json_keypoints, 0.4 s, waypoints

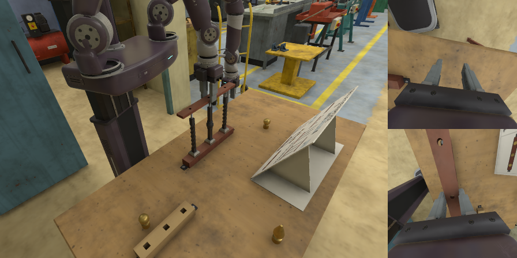R 339 2 251, 1 0 -100, 94 -34 1, 32. L 330 342 67, 0 -1 -100, 33 94 -1, 48. Base. Camera 588 -657 629, -35 72 -60, 92 40 -5
{"right": {"points": [338.4, 1.6, 370.6, 314.8, 10.8, 250.5, 363.7, -6.6, 250.8]}, "left": {"points": [330.4, 342.7, 186.6, 341.6, 374.0, 66.3, 318.7, 309.8, 66.8]}, "base": [0.0, 0.0, 0.000]}

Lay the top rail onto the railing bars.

{"right": {"points": [341.7, 1.9, 366.2, 333.3, 5.9, 246.2, 352.2, -0.8, 246.3]}, "left": {"points": [330.1, 342.5, 186.7, 341.3, 373.9, 66.5, 318.5, 309.7, 66.9]}, "base": [0.0, 0.2, 0.000]}
